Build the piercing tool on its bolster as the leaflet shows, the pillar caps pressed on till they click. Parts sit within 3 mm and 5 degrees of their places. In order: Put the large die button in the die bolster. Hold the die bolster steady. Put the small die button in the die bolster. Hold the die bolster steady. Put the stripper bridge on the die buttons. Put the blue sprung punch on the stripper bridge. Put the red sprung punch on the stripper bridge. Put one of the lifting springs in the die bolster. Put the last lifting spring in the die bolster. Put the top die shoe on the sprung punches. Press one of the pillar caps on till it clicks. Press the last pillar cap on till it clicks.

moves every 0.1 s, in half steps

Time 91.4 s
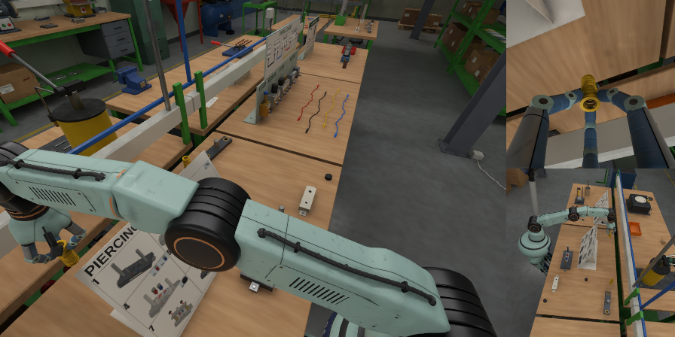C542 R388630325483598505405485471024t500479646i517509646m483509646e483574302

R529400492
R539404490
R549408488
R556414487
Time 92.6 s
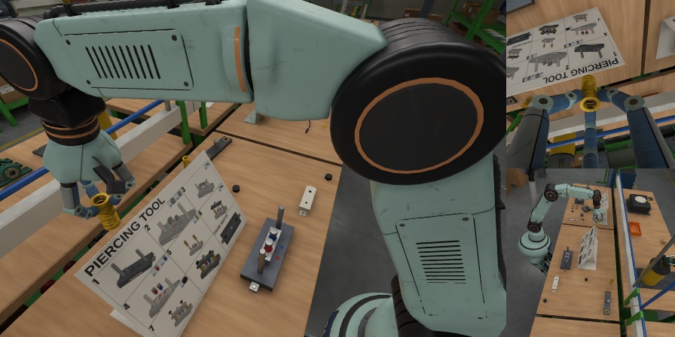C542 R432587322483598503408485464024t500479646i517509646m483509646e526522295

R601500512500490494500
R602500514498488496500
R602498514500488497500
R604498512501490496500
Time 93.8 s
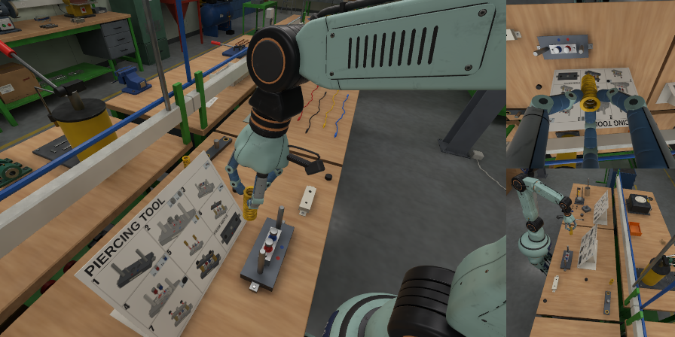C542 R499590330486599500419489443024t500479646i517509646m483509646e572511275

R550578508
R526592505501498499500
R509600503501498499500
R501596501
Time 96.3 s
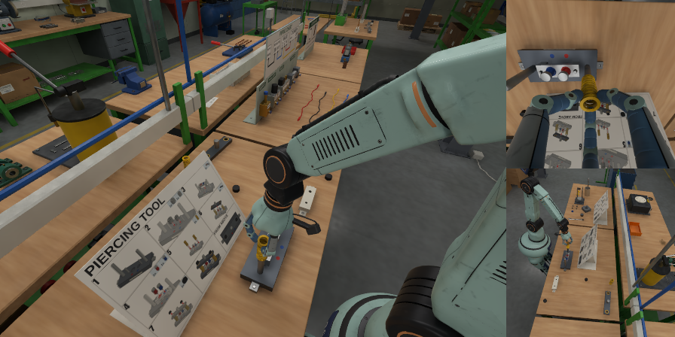C542 R506635331488599499420489441024t500479646i517509646m483509646e558511287

R500548500t500513494i484492492m516492492
R500550500
R500550500
R500550500
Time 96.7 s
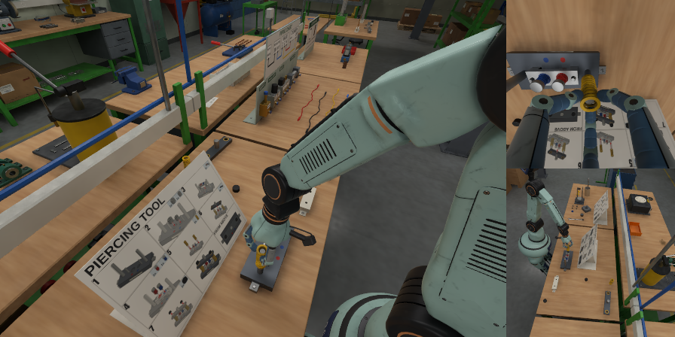C542 R506646331488599499420489441024t500479646i517510646m483510646e551513294

R500548500
R500544500500500500500
R500536500
R500526500
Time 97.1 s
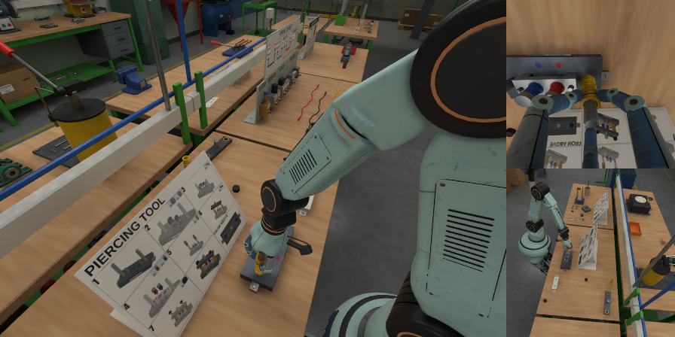C542 R506655331488599499420489441024t500479646i517510646m483510646e543516301

R500518500
R500510500
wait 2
Rt500506498i492496497m508495497
Rt500499500i499500500m501500500
Rt500498500i502501500m498501500
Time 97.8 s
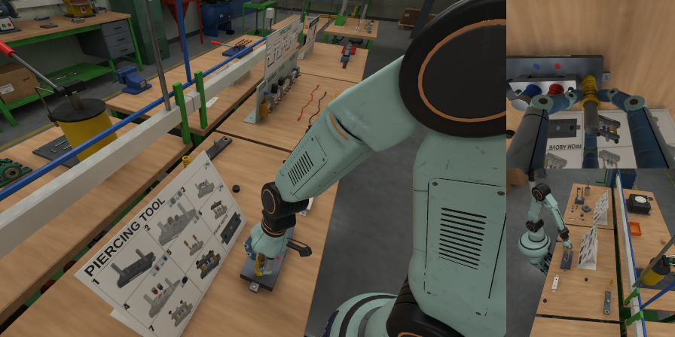C542 R506656331488599499420489441025t500478646i517510646m483510647e542517302

Rt500496500i503502500m497502500
Rt500494500i507504500m492504500
Rt500493500m493504500
Rt500497500
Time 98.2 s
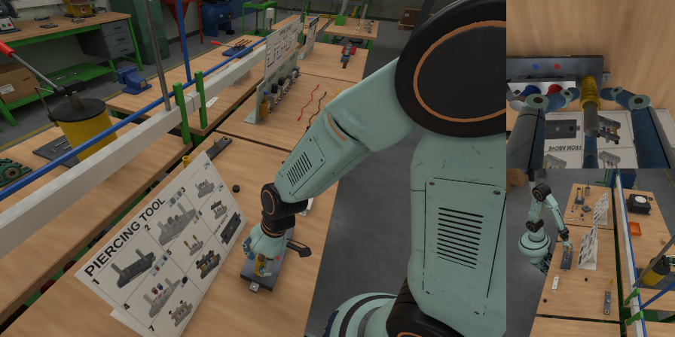C542 R506657331488599499420489441039t500471646i523513647m476514647e541517302

hold
R500488500
R499466499
R500440500t500500501
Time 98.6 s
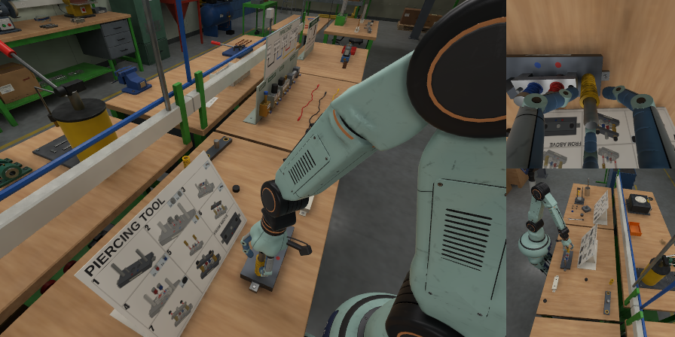C542 R506653331488599499420489441042t500471646i525514647m474515647e544516300

R501416499
R501412499
R500430500
R499456501
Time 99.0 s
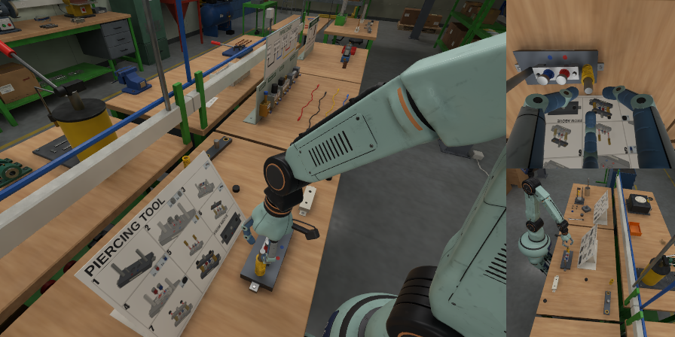C542 R506636331487599499420489441043t500471647i525514647m474515647e556511288

hold
hold
R500500500
hold
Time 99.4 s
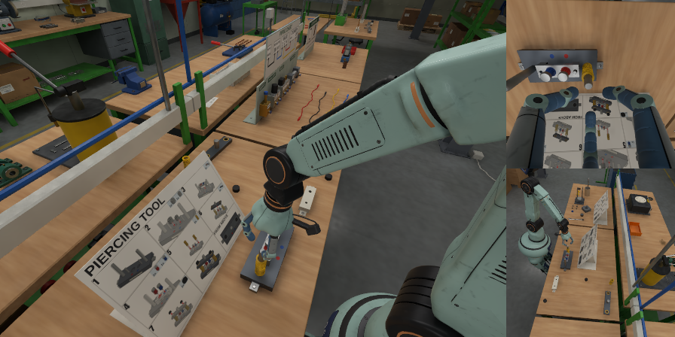C542 R506634331488599499420489441043t500471647i525514647m474515647e558511287

B500499500
B500497500
B500493500
B500490500
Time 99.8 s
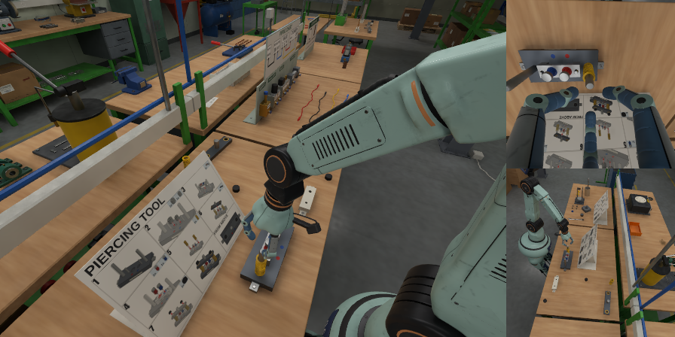C542 R506634332488599499420490441043t500471647i525514647m474515647e558511288

B500486500
B500483500
B500480500
B500477500
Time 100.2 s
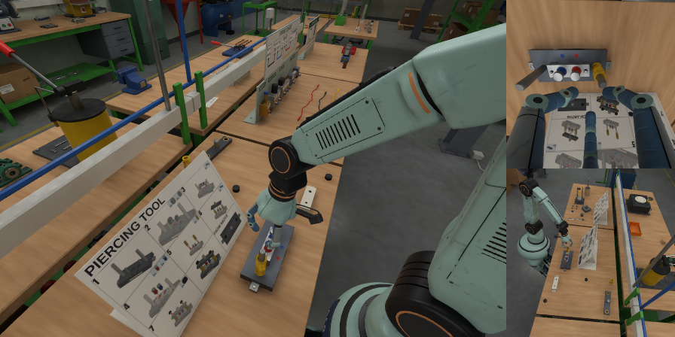C542 R509634339488599499420489441043t500471647i525514647m474515647e561511295

B500475500
B500472500
B500470500
B500468500
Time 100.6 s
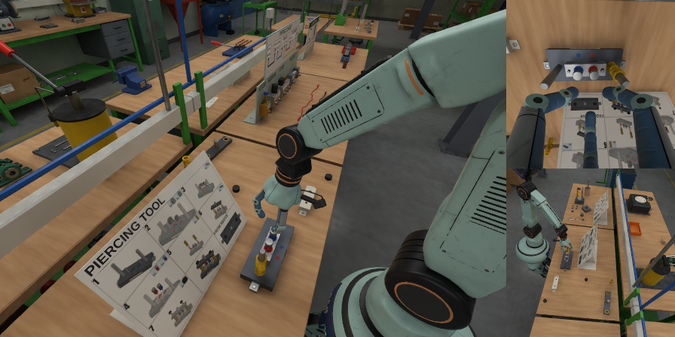C542 R514634350488599499420489441043t500471647i525514647m474515647e565511306

B500466500
B500464500
B500464500
B500462500
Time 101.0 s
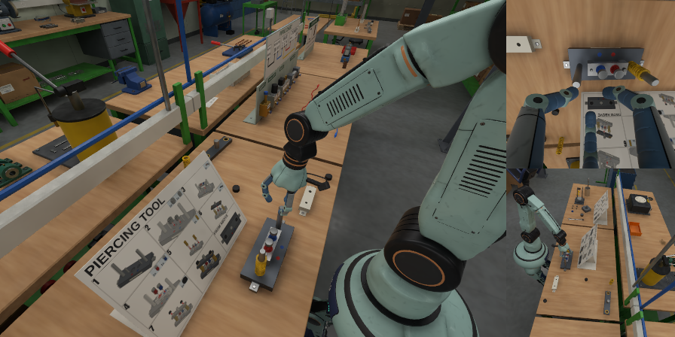C542 R520634364488599499420489441043t500471647i525514647m474515647e571511320

B500462500
B500461501
B500462501
B500462500
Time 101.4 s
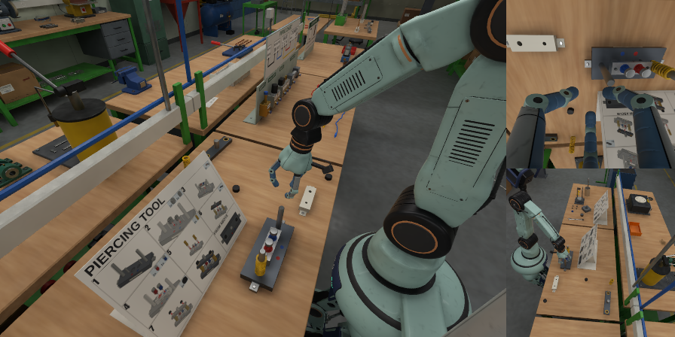C542 R526634380488599499420489441043t500471647i525514647m474515647e578511336

B500462500
B500463500
B500465500
B500466500
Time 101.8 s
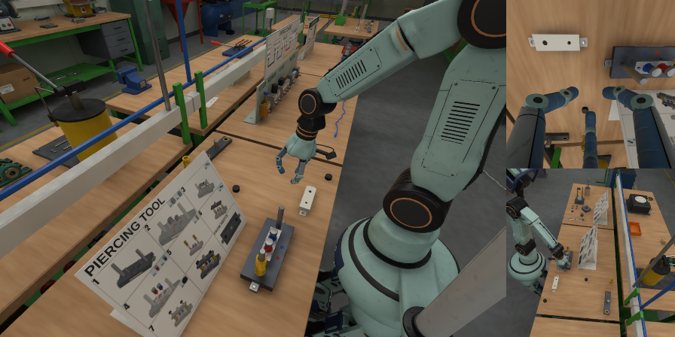C542 R532634395488599499420489441043t500471647i525514647m474515647e584511351

B500468500
B500470500
B501472500
B501474500
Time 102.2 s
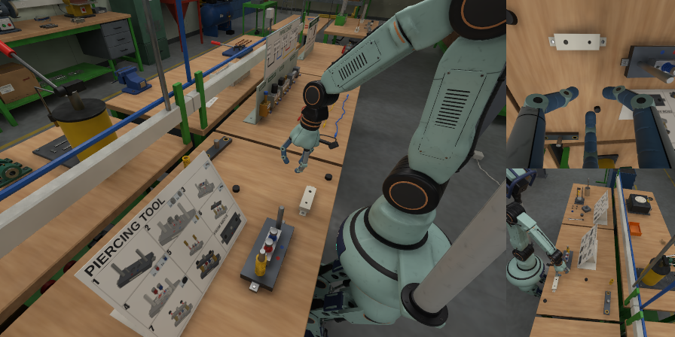C542 R537634408488599499420489441043t500471647i525514647m474515647e588511364

B500478500
B500481500
B500483500
B500486500
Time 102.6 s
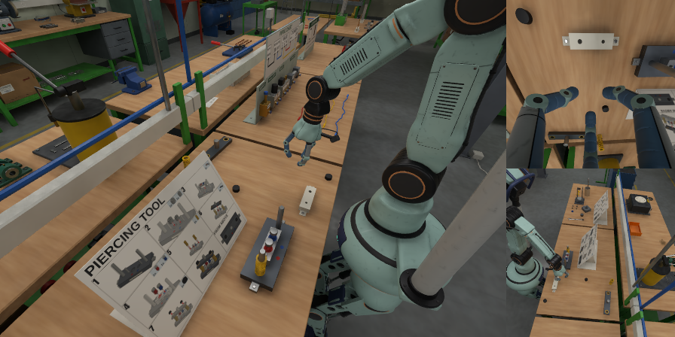C542 R540634416488599499420489441043t500471647i525514647m474515647e592511372

B500490500
B500494500
hold
hold
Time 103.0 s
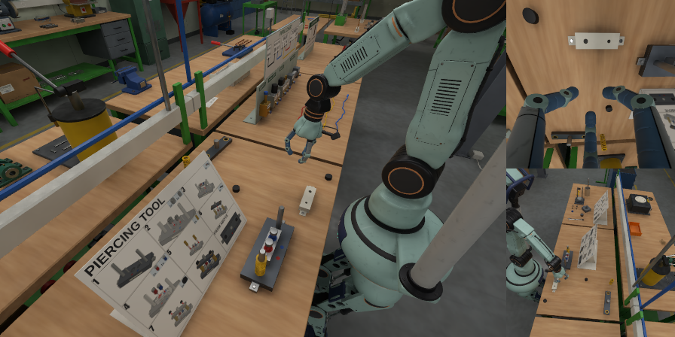C542 R541634419488599499420489441043t500471647i525514647m474515647e593511375

R482498502500498500500
R459498508501494501500
R433506516503488500500
R410514523504486501500t500499500i501501500
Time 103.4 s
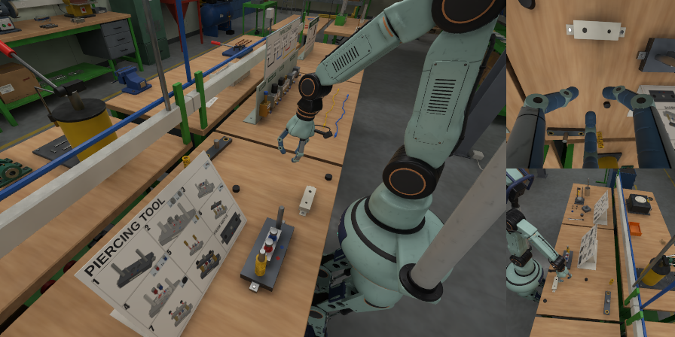C542 R533634420488599499423490437043t500471647i525514647m474515647e588512379

R399518523504484501500
R396516523504484501500i501501500m499501500
R396516523506484503500
R399518523504484504500t500499500i501500500
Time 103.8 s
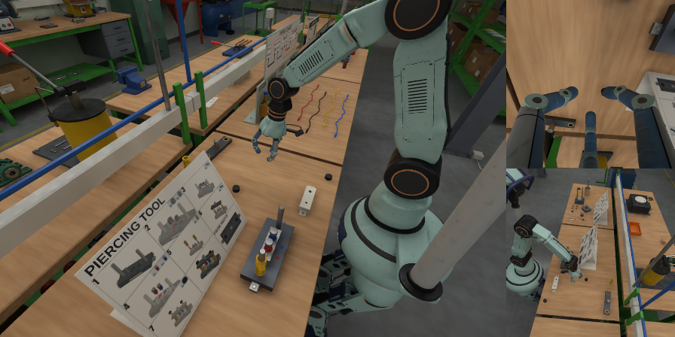C542 R510637426488599501431492428045t500470647i526515647m474515647e572518388

R397518524504484504500
R396516523506484503500t500499500i501500500m499500500
R397516524506484503500
R397518524506484503500t500499500i501501500
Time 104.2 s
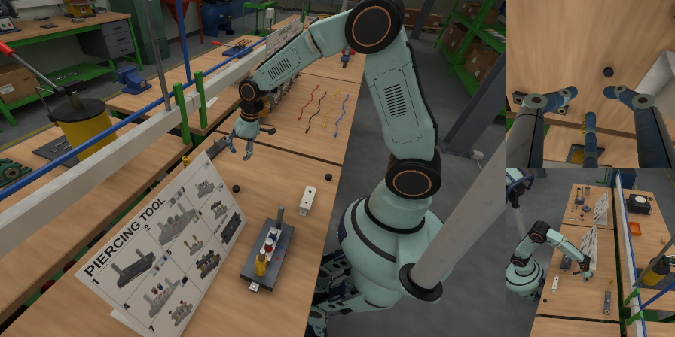C542 R488641431487599503441494420046t500469647i527515647m473516647e557527394

R399518523506484503500m499501500
R399516523506484503500t500499500i501501500
R397516524506484503500
R397518524504484501500t500499500m499501500
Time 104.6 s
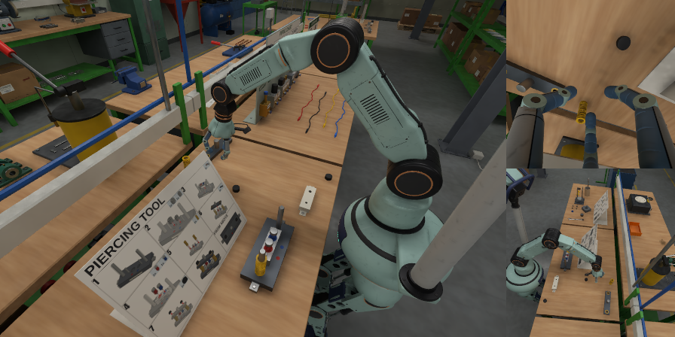C542 R465645436486599505451497413049t500468647i528516647m472516647e542540399

R396518526504484501500i501500500
R397518524506484503500t500499500i501501500
R397518524506484503500m499500500
R403518524506484503500
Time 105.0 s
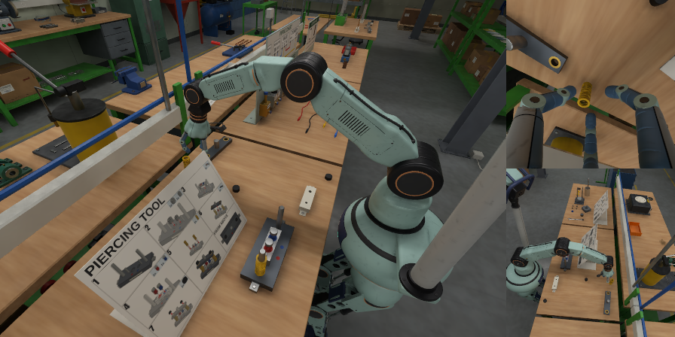C542 R443649441486599506462500407051t500467647i529517647m471517647e528562403

R428520518506490503500
R456522511503494503500
R480514506
R494508503
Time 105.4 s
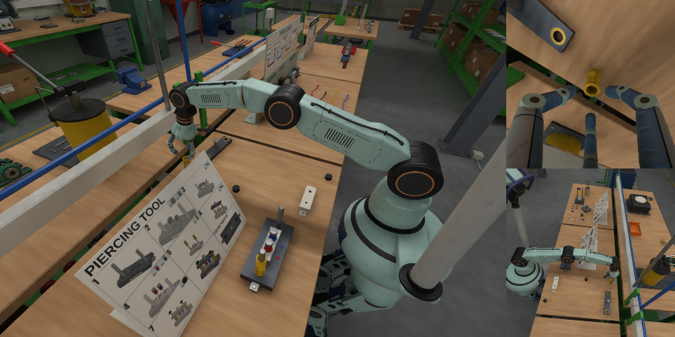C542 R432653443485599507468502405051t500467647i529517647m471517647e521581405

hold
hold
hold
R500518500i500499500m501500500
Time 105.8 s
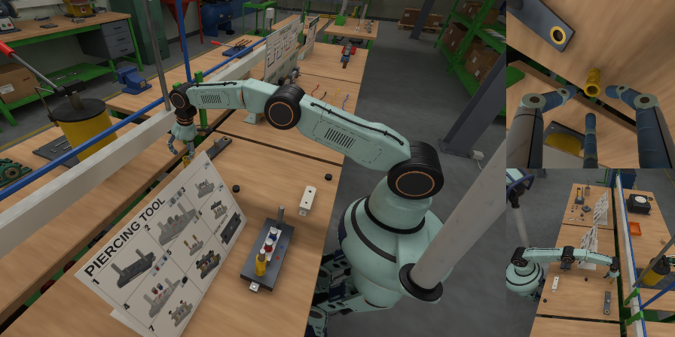C542 R432653444484598507467502405051t500467647i529517647m471517647e521580405

R501534501t500502499i499499499m502499499
R501540501t500506498i494496498m506496498
R500536500t500501500i499500500m501499500
R500522500t500504499i494497499m506497499
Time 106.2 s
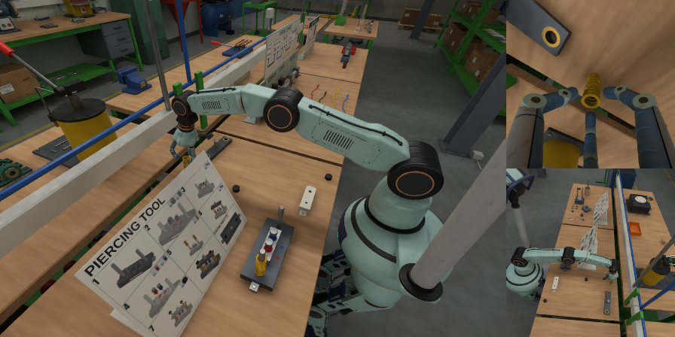C542 R432661444484598507467501405044t500470646i526515646m474515646e520583405

R500508500t500499500i500500501m500500501
Rt500499501i501500501m499501501
hold
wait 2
Rt500506500i495497500m505497500
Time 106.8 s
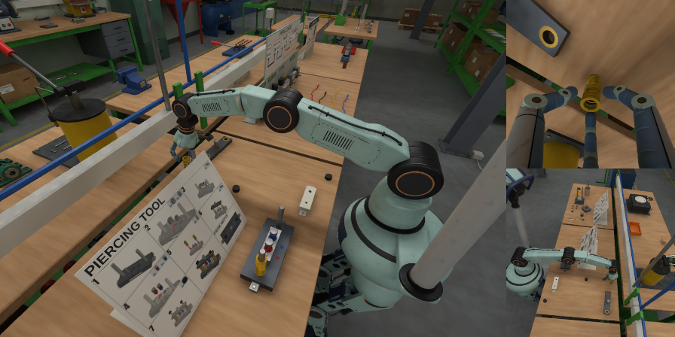C542 R432662444484598507467502405045t500469647i526515647m474515647e520583406

hold
Rt500506500i495497500m505497500
Rt500506500i495497500m505497500
Rt500506500i495497500m505497500
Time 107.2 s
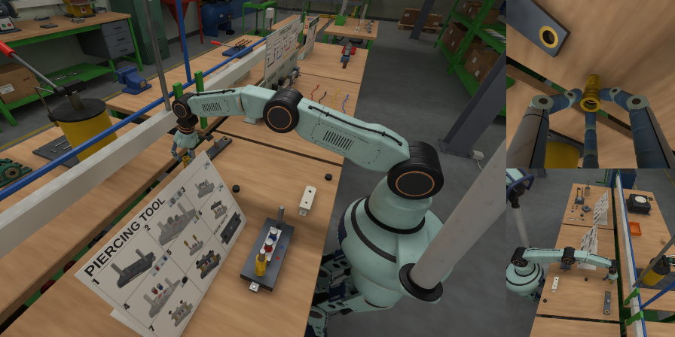C542 R432662444484598507467502405029t500478647i520511647m480511647e520583406

Rt500506500i495497500m505497500
Rt500502499i498499499m503498499
Rt500506497i492495496m509495496
Rt500511494i486492492m515492492
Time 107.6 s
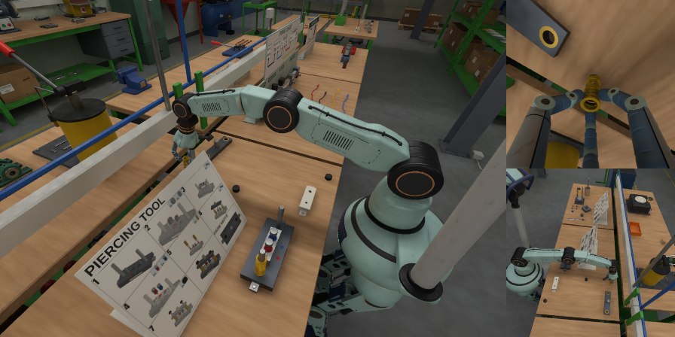C542 R432662444484598507467501405026t500480647i519510647m482511647e520583406

Rt500514493i482490490m517490490
Rt500513494i483491491
hold
hold
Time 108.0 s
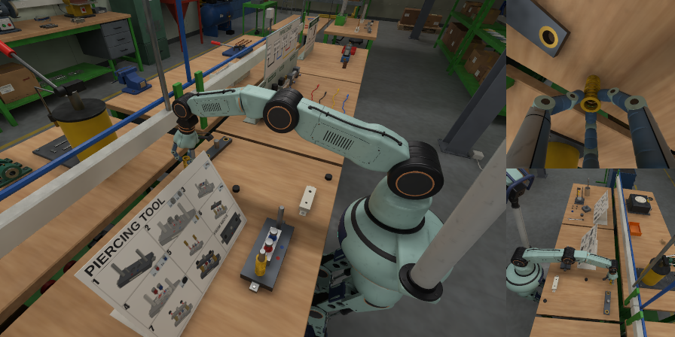C542 R432662444484598507467502405024t500481646i518510646m483511646e520583406

R503476497
R510456493
R532452472500502500500
R556462452499506499500
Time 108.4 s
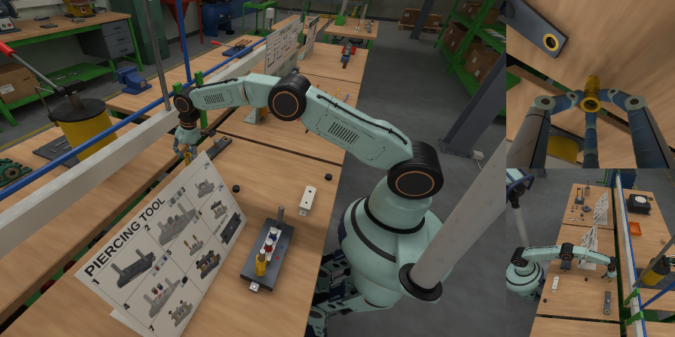C542 R437654440484598507466501406024t500481646i518510646m483511646e523572404

R572464438499508499500
R579466434500508497500
R580468432500508497500
R581468431499510499500
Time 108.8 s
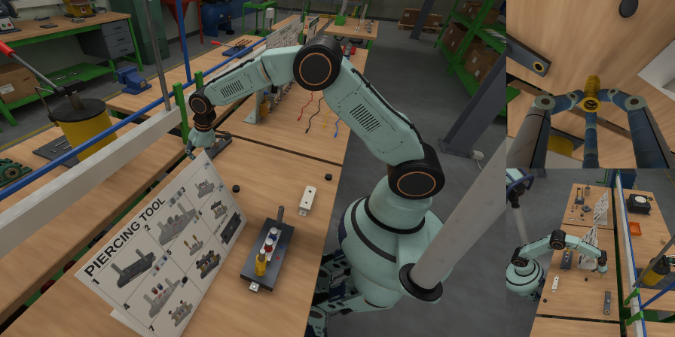C542 R454647425485598508460502408024t500481646i518510646m483511646e534547395

R581468431497510497500
R580466432498508496500
R577468432498508496500
R578468431499510499500
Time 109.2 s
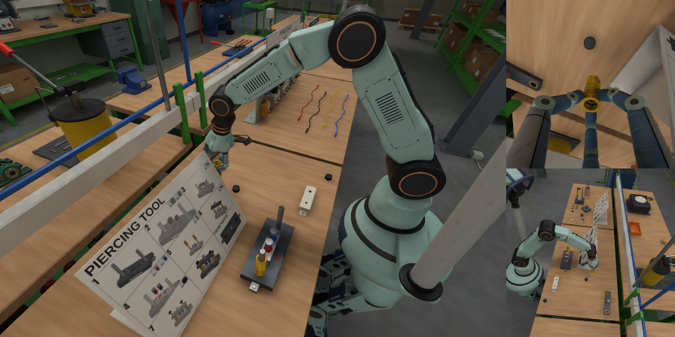C542 R471640410486599509454501411024t500481646i518510646m483511646e548531387

R580468432499510499500
R577468432498508496500
R578468431498508496500
R578466431497510497500i482491491m515489492
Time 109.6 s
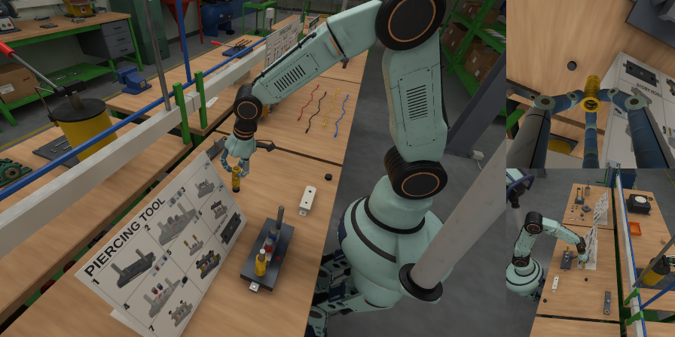C542 R489633396487599509448501415024t500481646i518510646m483511646e564520379

R578466431497510497500
R577468432500508497500
R579468434500508497500
R580468432497508497500
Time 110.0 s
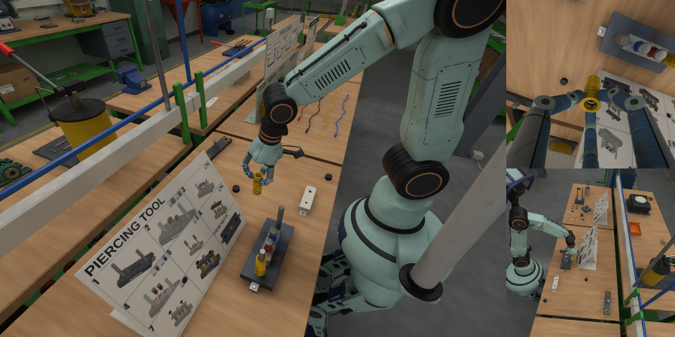C542 R507626381488599510443501418024t500481646i518510646m482510647e582513373

R577468432497508497500
R576468434498510496500
R558486447
R534506466499504499500
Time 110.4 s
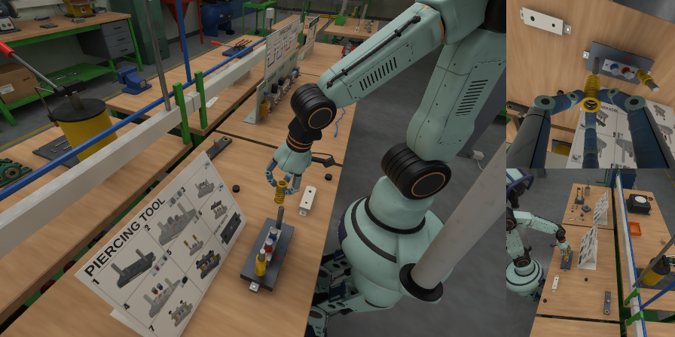C542 R521622369489599511438502421024t500481646i518510646m482510647e598511373

R514512485
R503508494
hold
R500500500499500499500
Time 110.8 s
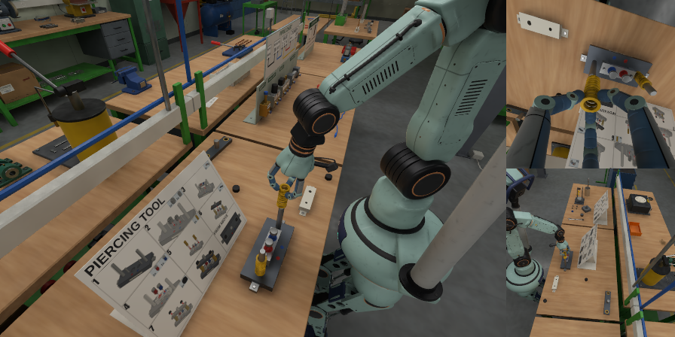C542 R522623367490599510438502422024t500481646i518510646m482510647e598511373

hold
hold
R500510503
R502522507
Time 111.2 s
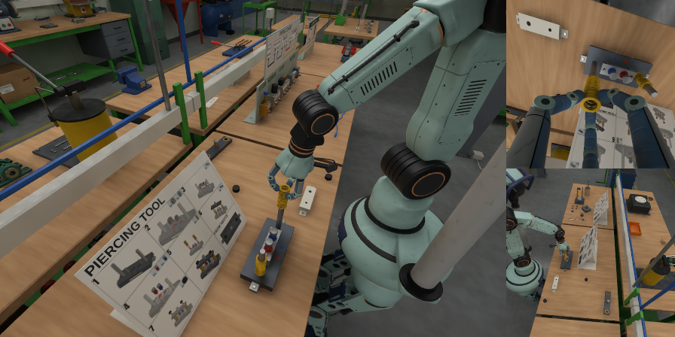C542 R522625368490599510438501422024t500481646i518510646m482510647e598511373

R500518506
R499508501
R500506500
R501508501
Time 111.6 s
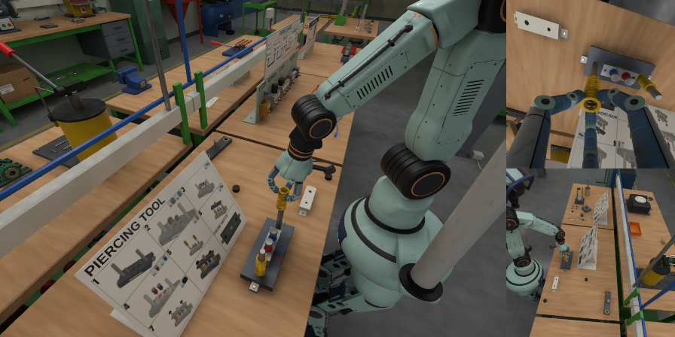C542 R522627368490599510438501422024t500481646i518510646m482510647e596511372

R500512500
R500514500
R500524500
R500536500
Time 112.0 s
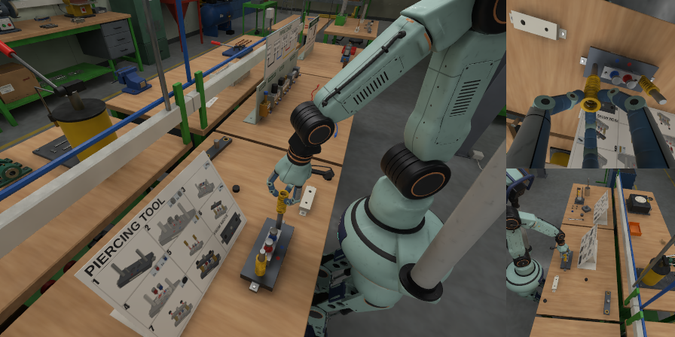C542 R522632368490599510437501422024t500481646i518510646m482510647e593511372

R500544500
R500548500
R501550499i483490491m516490491
R500550500
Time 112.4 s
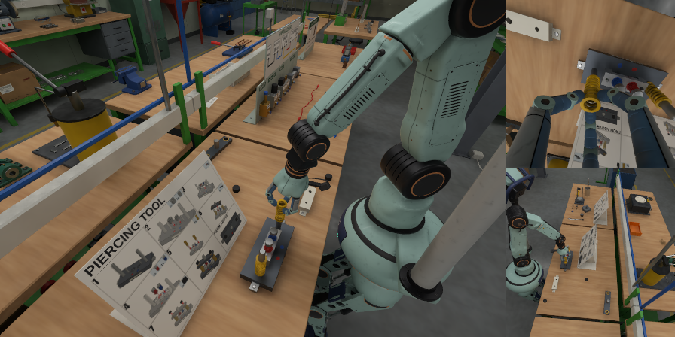C542 R523643368490599510438502422024t500481646i518510646m482510647e584513371

R500550500
R500548500
R500544500
R499538499
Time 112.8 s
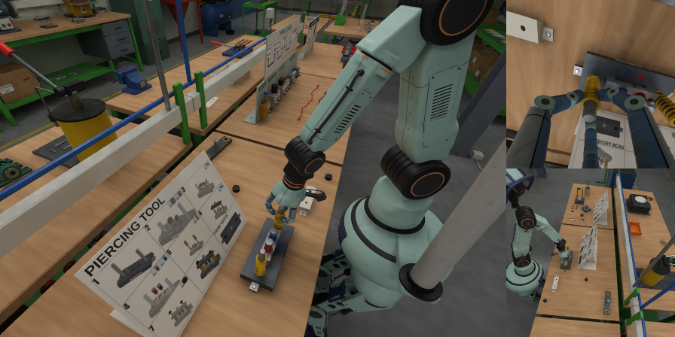C542 R523653368490599510437502422024t500480646i518510646m483510646e573516370

R499526499
R500516500
R500508500
hold
hold
